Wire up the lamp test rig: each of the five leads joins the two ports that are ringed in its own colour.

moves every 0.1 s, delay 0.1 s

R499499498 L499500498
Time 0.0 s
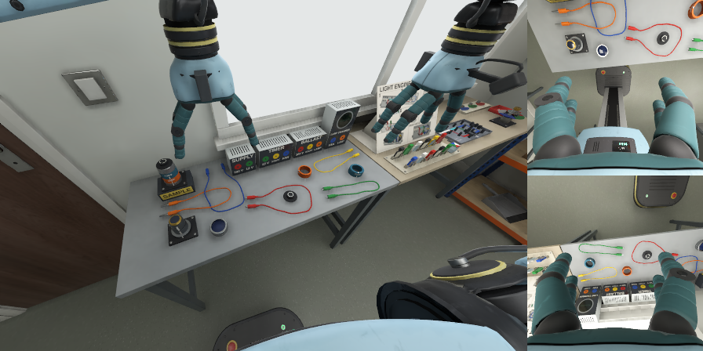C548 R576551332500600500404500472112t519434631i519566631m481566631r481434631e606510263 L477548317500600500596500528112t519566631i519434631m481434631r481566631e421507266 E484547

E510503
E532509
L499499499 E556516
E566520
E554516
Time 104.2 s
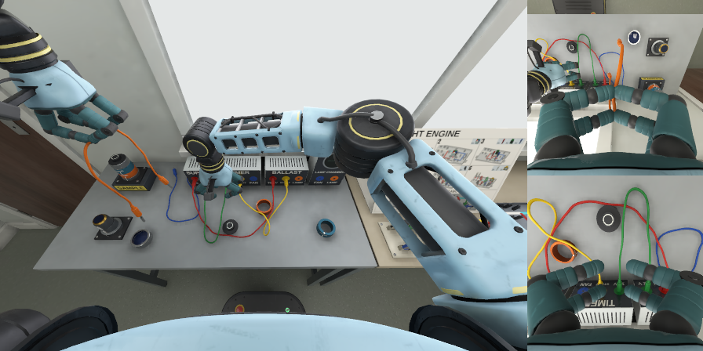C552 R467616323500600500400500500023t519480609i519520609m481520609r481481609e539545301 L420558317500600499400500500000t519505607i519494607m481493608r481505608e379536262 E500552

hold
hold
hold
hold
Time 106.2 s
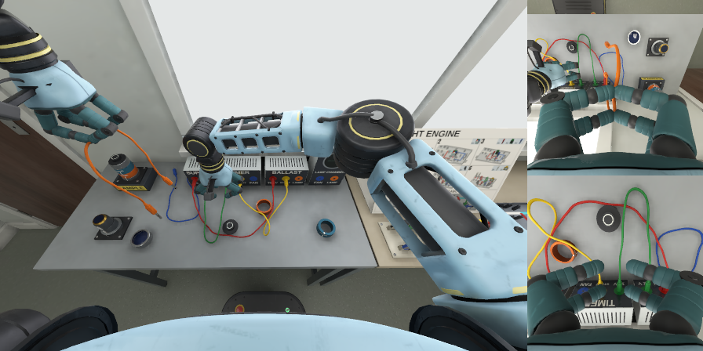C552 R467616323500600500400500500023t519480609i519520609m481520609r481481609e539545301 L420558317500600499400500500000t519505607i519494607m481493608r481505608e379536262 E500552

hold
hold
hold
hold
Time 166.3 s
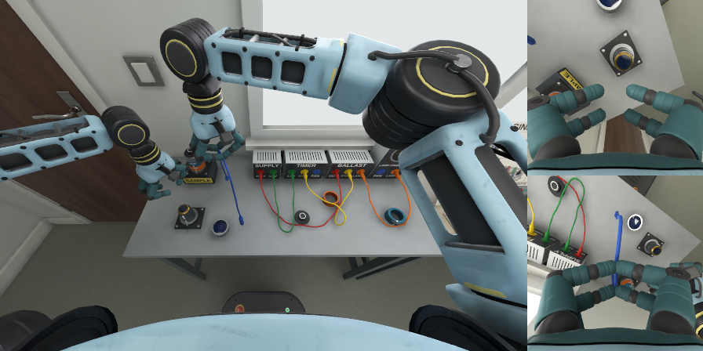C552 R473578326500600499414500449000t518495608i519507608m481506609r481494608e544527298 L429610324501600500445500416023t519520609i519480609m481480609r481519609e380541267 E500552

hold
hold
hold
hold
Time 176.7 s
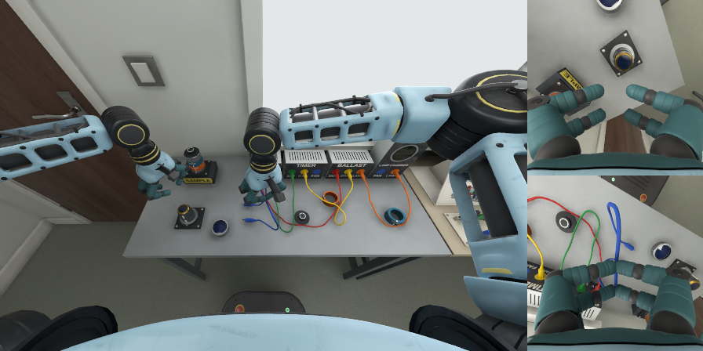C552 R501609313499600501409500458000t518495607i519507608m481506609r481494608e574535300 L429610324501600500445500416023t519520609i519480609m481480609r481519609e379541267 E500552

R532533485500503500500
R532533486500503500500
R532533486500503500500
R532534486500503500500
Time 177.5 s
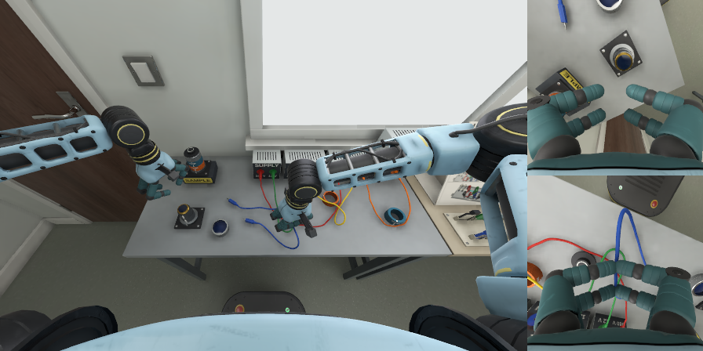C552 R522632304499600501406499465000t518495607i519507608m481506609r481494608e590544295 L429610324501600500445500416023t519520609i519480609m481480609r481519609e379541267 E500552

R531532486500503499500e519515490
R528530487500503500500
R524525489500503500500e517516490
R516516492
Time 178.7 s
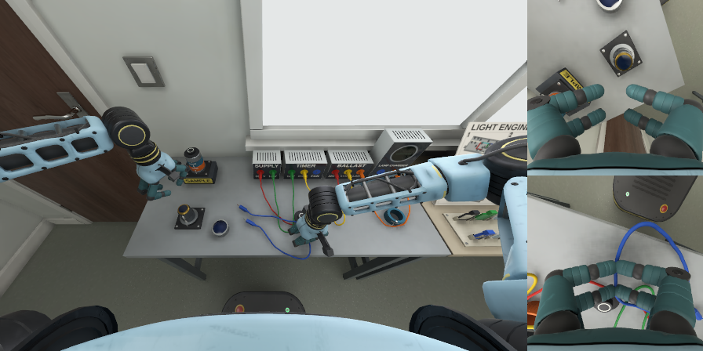C552 R533645299500600500405500469000t518495607i519507608m481506609r481494608e599551290 L429611324501600500445500416023t519520609i519480609m481480609r481519609e379542267 E500552

Rt500502496i500492492m500492491r500508491
Rt500490501i500507500m500507499r500492499
Rt500486501i500512501m500513500r500487500
Rt500485502i500514502m500515501r500485501
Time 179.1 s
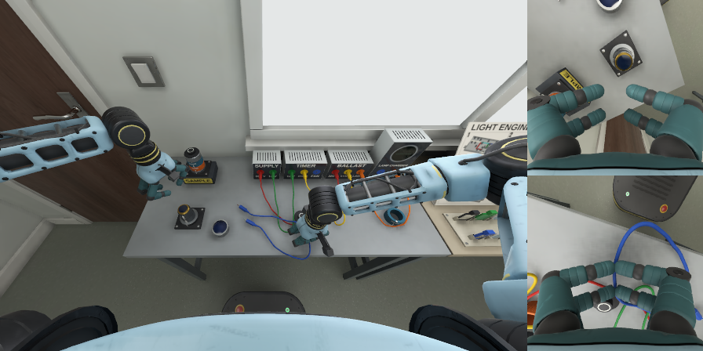C552 R533645299500600500405500469007t518488608i519511607m481511607r481489607e599551290 L429611324501600500445500416023t519520609i519480609m481480609r481519609e379542267 E500552

Rt500492501i500509502m500510502r500491502
Rt500498501m500504501
Ri500501500
R500496499 L508500497
R500488499 L520501494
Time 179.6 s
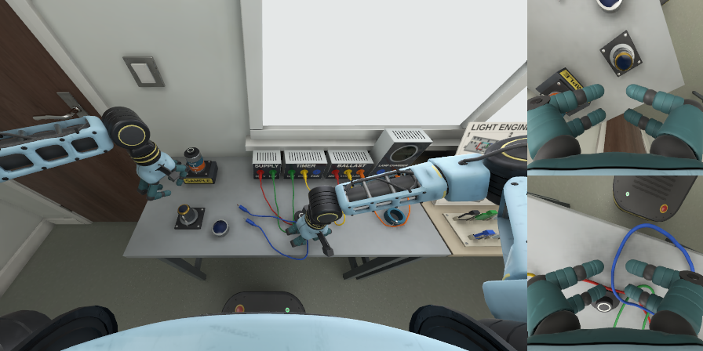C552 R533645299500600500405500469023t518480609i519520609m481520609r481480609e599551290 L429611324501600500445500416023t519520609i519480609m481480609r481519609e379542267 E500552

R501478501500499500500 L538503490500499500500
R501470504500497500500 L555505486
R502466512500491500500 L568506483500498500500
R502465523500482500500 L576507481500498500500e539490544
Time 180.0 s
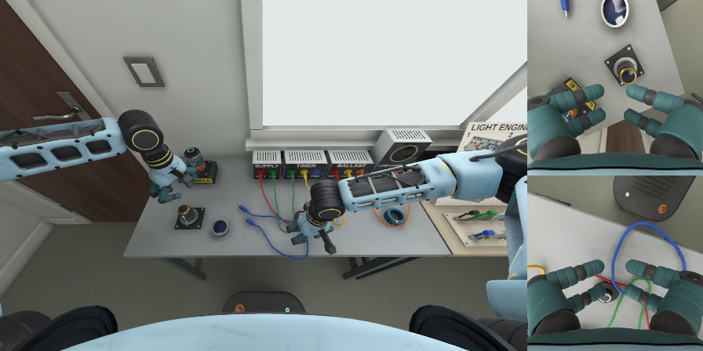C552 R533638300500600500406500467023t518481609i519520609m481520609r481480609e601547289 L442612321500600500446500416023t519520609i519480609m481480609r481519609e385540276 E500552

R502465534500474500500 L579507480e547490546
R502465540500469500500 L580507479500498499500e554493545
R502467539500469500500 L577506479500498499500e558496541
R502471535500472500500 L574507480
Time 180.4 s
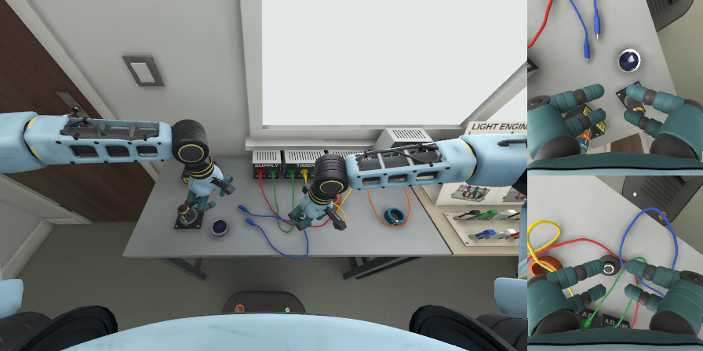C552 R534625311499600500419500441023t518481609i519520609m481520609r481480609e601541288 L468614315499600500448499415023t519520609i519480609m481480609r481519609e402537291 E500552

R501477528500477500500 L564506483500498499500
R501482523500482500500 L552505486
R501488515500488499500 L534502490
R500493508 L518501494
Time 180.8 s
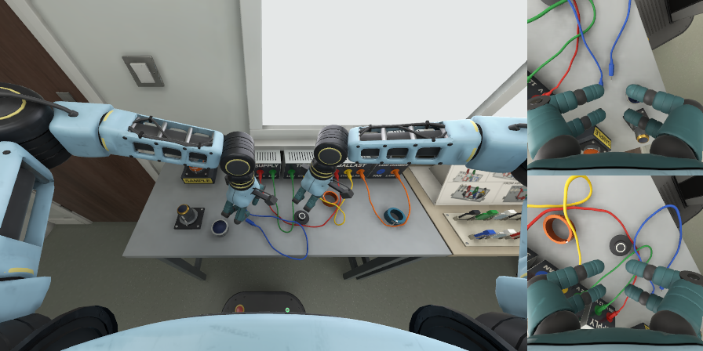C552 R534618321499600499438499422023t518481609i519520609m481520609r481480609e599539288 L489616309499600500450499414023t519520609i519480609m481480609r481519609e419538299 E500552

hold
hold
hold
hold
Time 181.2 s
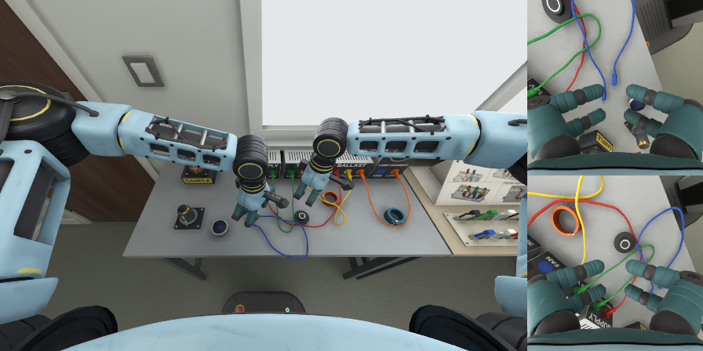C552 R535617323500600499440500420023t518481609i519520609m481520609r481480609e599539289 L492617308500600500450500414023t519520609i519480609m481480609r481519609e420538300 E500552

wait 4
R498499498 L498500499
hold
hold
hold
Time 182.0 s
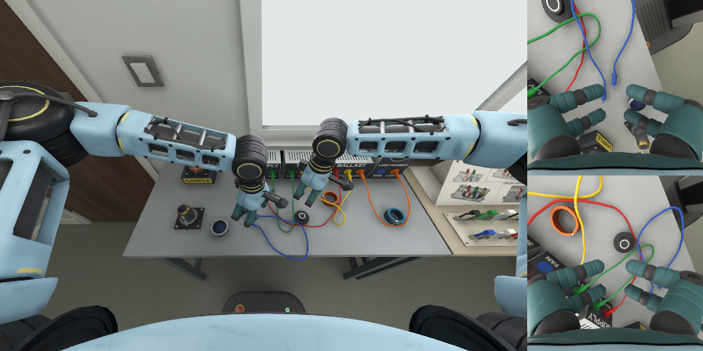C552 R534617322500600499440500420023t518481609i519520609m481520609r481480609e599539289 L492617308500600500450500414023t519520609i519480609m481480609r481519609e420538300 E500552

L499499500
hold
L499502499
L500514499
L501530498501501500500e506511504
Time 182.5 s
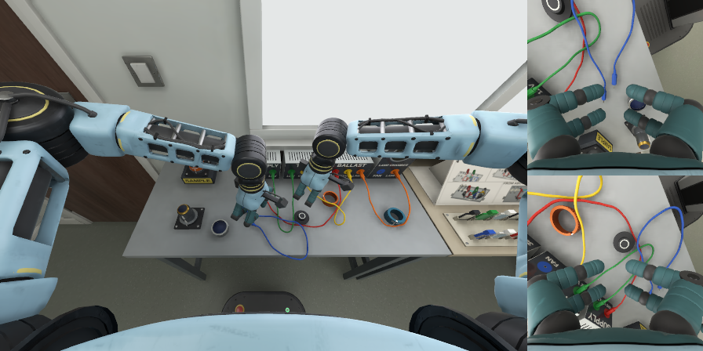C552 R534617322500600499440500420023t518481609i519520609m481520609r481480609e598539289 L492618309500600500450500414023t519520609i519480609m481480609r481519609e420539300 E500552

L502549499501502500500e513523507
L502562498500503500500e514529507
Re500499500 L502565498500503499500
L501560498
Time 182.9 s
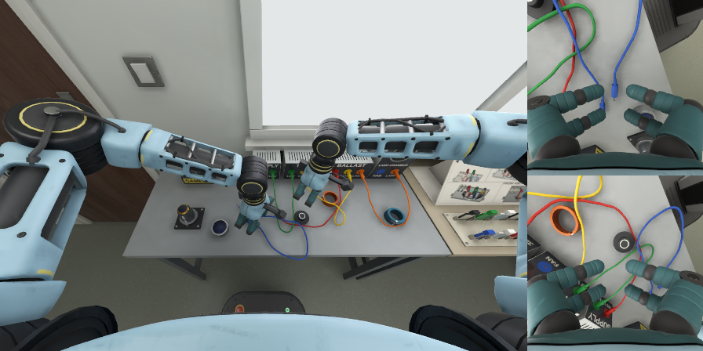C552 R534616322500600499440500420023t518481609i519520609m481520609r481480609e598538289 L492636308500600499448499415023t519520609i519480609m481480609r481519609e424547302 E500552

L500548499
R499500499 L499538498
L499523499
hold
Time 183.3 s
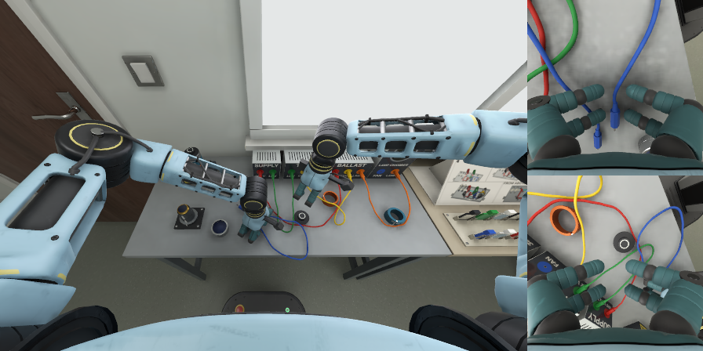C552 R534617323500600499440500420023t518481609i519520609m481520609r481480609e598538289 L493650308500600500447500415022t519519608i519480608m481481608r481519608e427555303 E500552

hold
Li500500501r500501501
hold
Lt500501502i500500502m500499502r500502502
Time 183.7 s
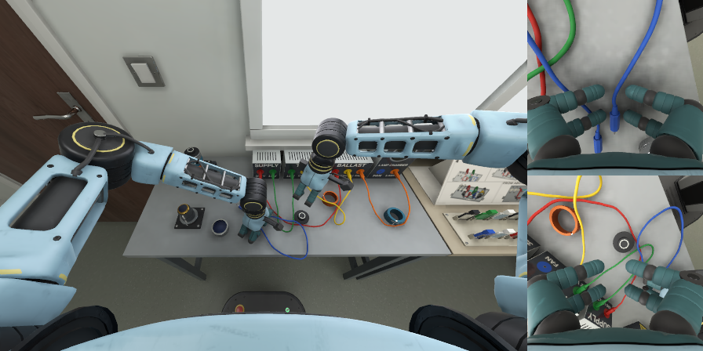C552 R534617323500600499440500420023t518481609i519520609m481520609r481480609e598538289 L493650309501600500447501415022t519519608i519481608m481481608r481519608e427555303 E500552

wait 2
Lt500496501i500504501m500504501r500496501
hold
Lt500496501i500504501m500504501
Lt500496501i500504501m500504501r500496501
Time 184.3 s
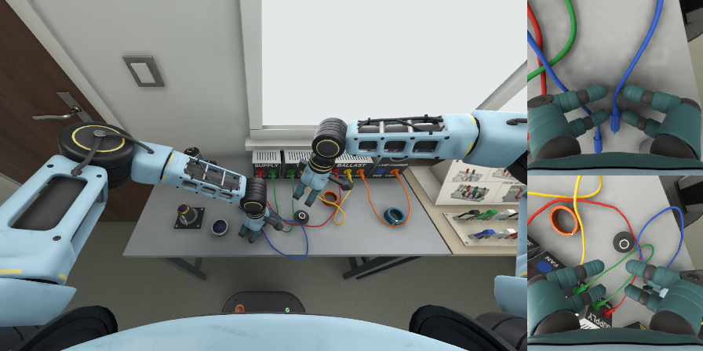C552 R534617323500600499440500420023t518481609i519520609m481520609r481480609e598538289 L493650309501600500447501415014t519515608i519485608m481485608r481515607e427555303 E500552

L499505499t500496501i500504501m500504501
Lr500497502
Lt500497502i500504502m500498502r500502502
Lt500496502
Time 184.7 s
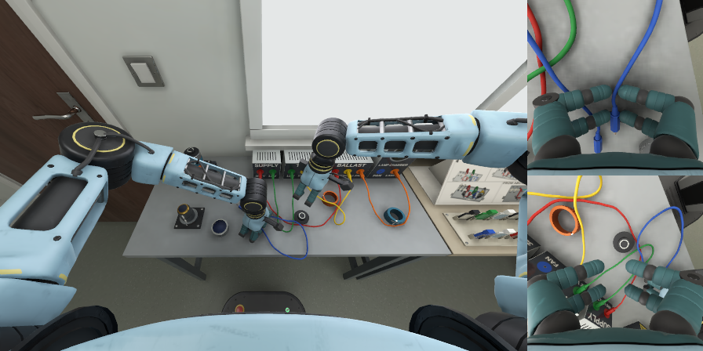C552 R534617323500600499440500420023t518481609i519520609m481520609r481480609e598538289 L493650309501600500447501415005t519510608i519489608m481487608r481513608e427555303 E500552

Li500504501
Lt500496501i500502501
Lt500496497i500508495m500508496r500492496
L499505499500500501500t500491492i500516487m500517488r500483488
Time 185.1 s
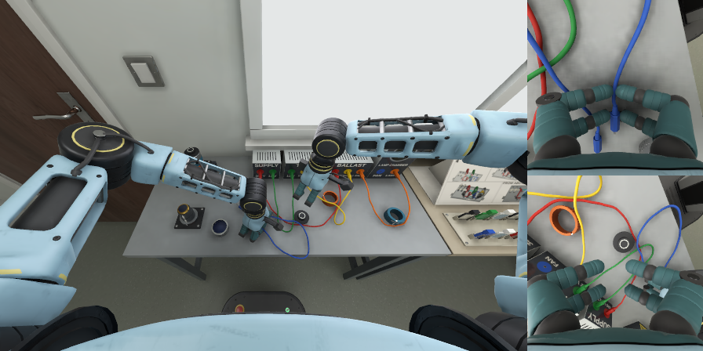C552 R534617323500600499440500420023t518481609i519520609m481520609r481480609e598538289 L493650309501600500447501415001t519507608i519490608m481487608r481513608e427555303 E500552

Lt500487487i500521479m500522480r500478480
Lm500520482r500480482
L499496499i500519482
L499483499t500488490
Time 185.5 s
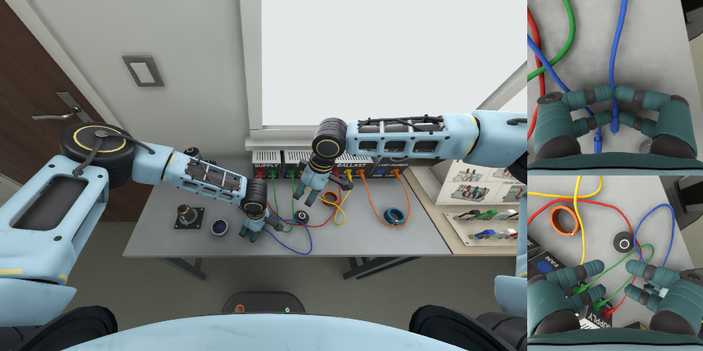C552 R534617323500600499440500420023t518481609i519520609m481520609r481480609e598538289 L492651308500600500447500415000t519507606i519492606m481489606r481511606e428555303 E500552

R493499499 L494470499
R480499499 L486461497
R462499498 L469461493e464471490
R444500498e455498526 L450464490
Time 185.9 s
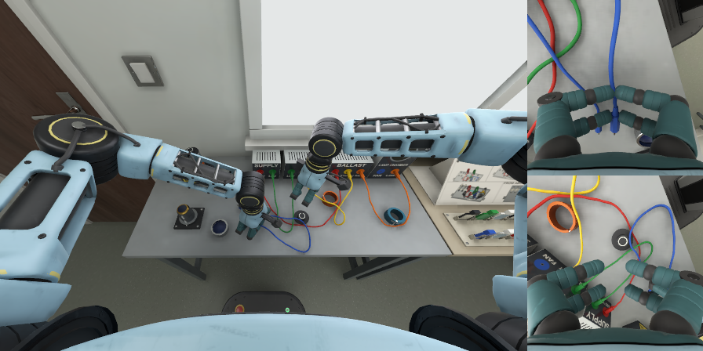C552 R529617322500600499440499420023t518481609i519520609m481520609r481480609e594538292 L488640308500600501447501415000t519507606i519492606m481489607r481511606e420549301 E500552

R431499498501499501500e444500528 L435466488
R423500498e436501526 L428468486
R423499497 L428469485500500501500
R426499497 L432470486
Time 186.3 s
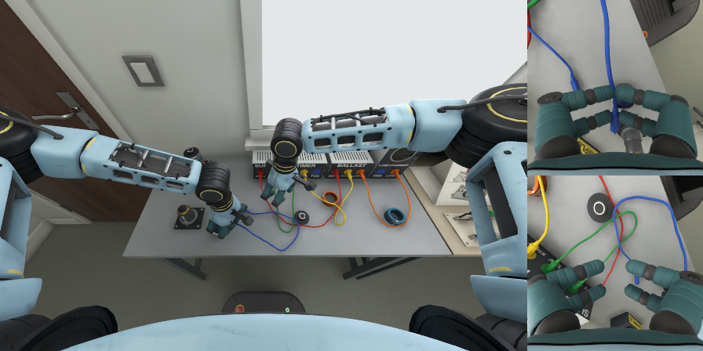C552 R505617322500600500441500419023t518481609i519520609m481520609r481480609e574538300 L467628304501600501447501415000t519507606i519492606m481489607r481511606e399540289 E500552

R436499497 L442474488e445503445
R450500497 L455480490e459509453
R467500498 L470487493
R484500499 L484493496
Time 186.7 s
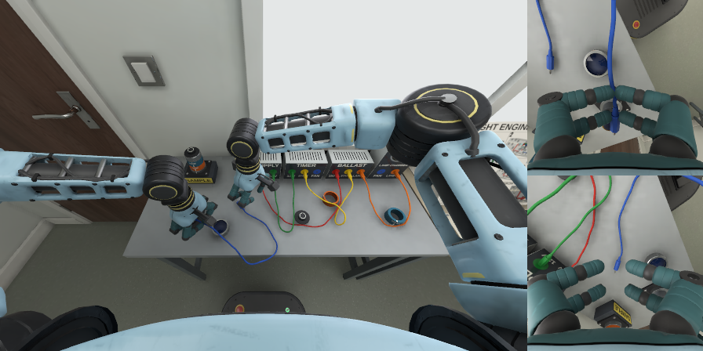C552 R486617322500600500441500419023t518481609i519520609m481520609r481480609e558541303 L450621301501600501447502415000t519507606i519492606m481489607r481511606e383542272 E500552

hold
hold
hold
hold
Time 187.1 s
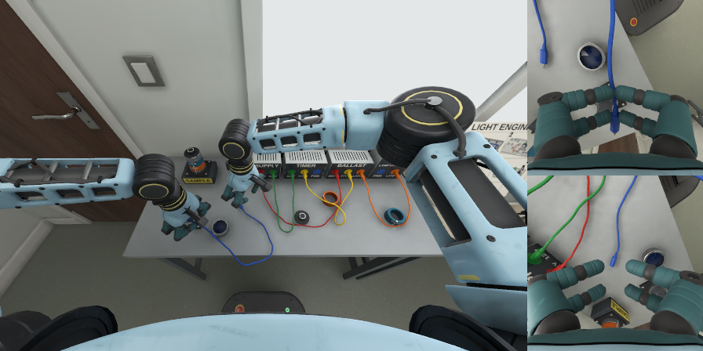C552 R484617322499600500441500419023t518481609i519520609m481520609r481480609e556541303 L448621300500600501447501415000t519507606i519492606m481489607r481511606e381542270 E500552

hold
hold
hold
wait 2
R502499499 L502499499
